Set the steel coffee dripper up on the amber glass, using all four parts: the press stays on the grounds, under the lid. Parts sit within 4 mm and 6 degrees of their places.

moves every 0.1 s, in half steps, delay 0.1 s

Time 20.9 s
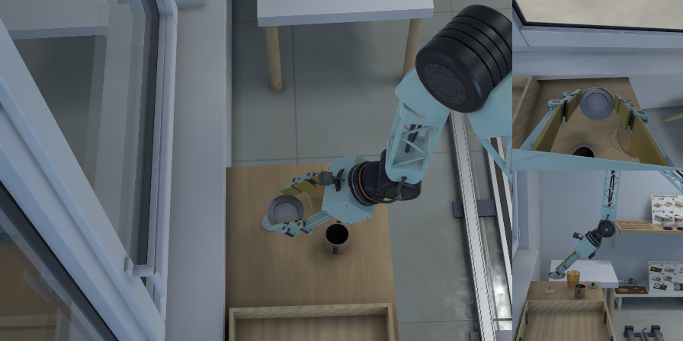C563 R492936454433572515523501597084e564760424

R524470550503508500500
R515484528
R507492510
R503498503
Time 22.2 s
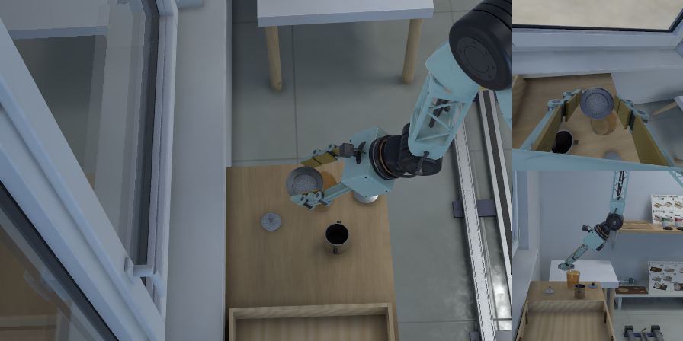C563 R505934465433572518526500597084e575757430

R543530519
R526534511
R511530505
R501520501
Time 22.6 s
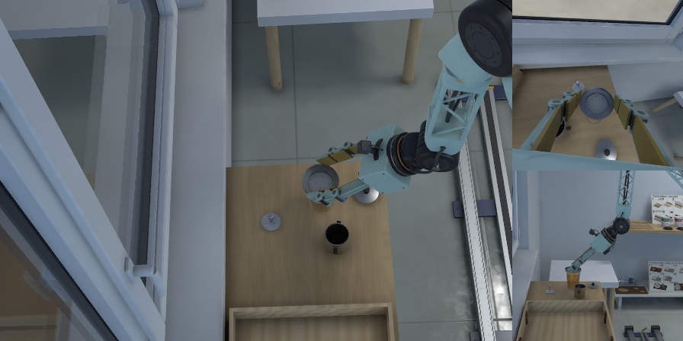C563 R510941467433572517525500597084e578763438

R499512499
R500504500
R500502500
hold
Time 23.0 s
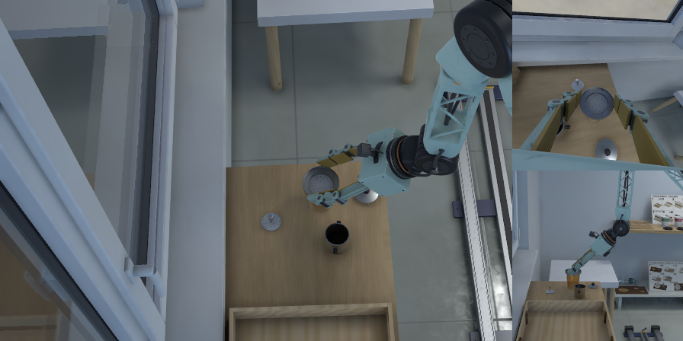C563 R510941467433572518526500597084e577764438

hold
R500502500500500500520
hold
hold
hold
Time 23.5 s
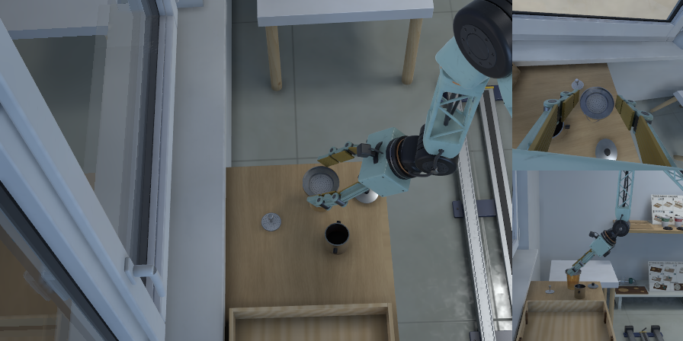C563 R510942467433572518526500597104e577764438

hold
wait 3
R506486497
R513472493
R519458480
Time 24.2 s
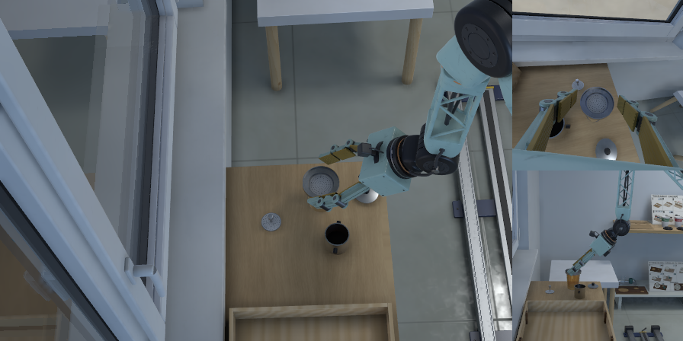C563 R512938466433572518526500597104e578761437

R522460463499502499476
R528474436499506499500
R532490414499508499500
R533508407499508499500
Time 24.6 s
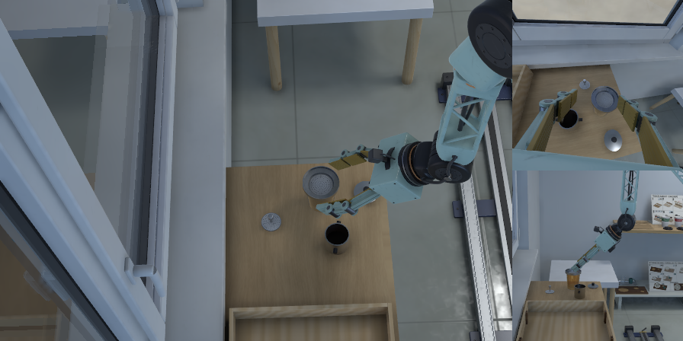C563 R518933451434572521530500595088e578754430

R533518410499506499500
R528524427499504499500
R521522446499504499500
R516516466
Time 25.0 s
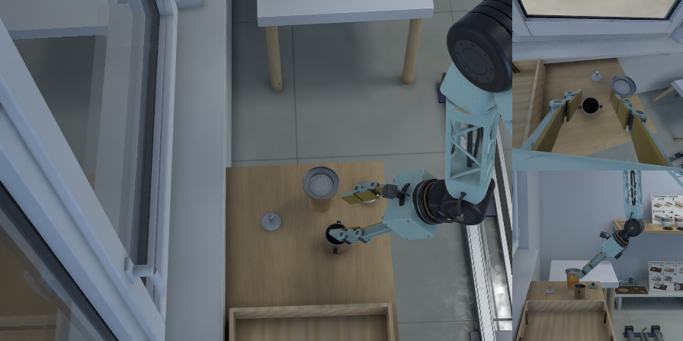C563 R523937439436573523534500594080e571757427

R508510480
R501504493
R500502497
hold
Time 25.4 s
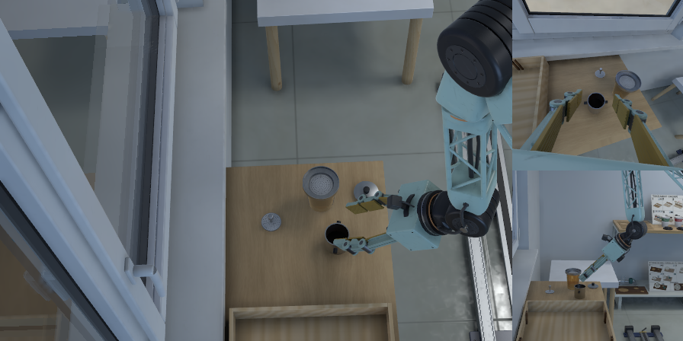C563 R524938436436573523534500594080e569759427

hold
R490520504
R479540508
R471554511
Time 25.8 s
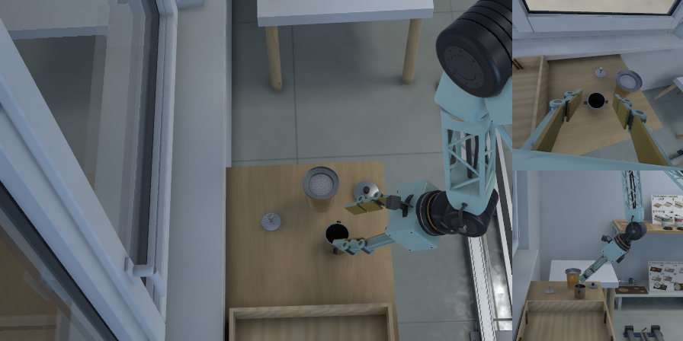C563 R521944437436573523534500594080e566763429

R475550509
R482536507
R489522503
R496508502
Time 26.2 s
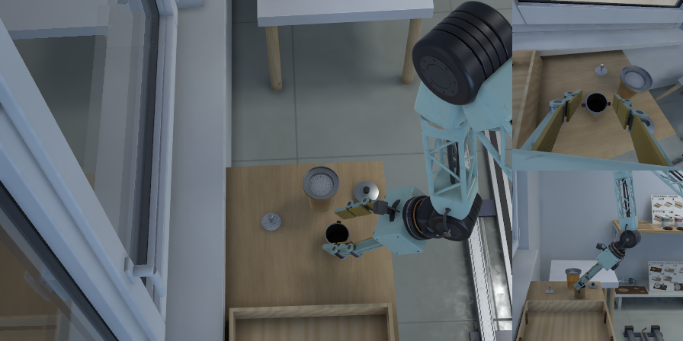C563 R518950438436573523534500594080e561771431

hold
hold
hold
R500500500500500500464
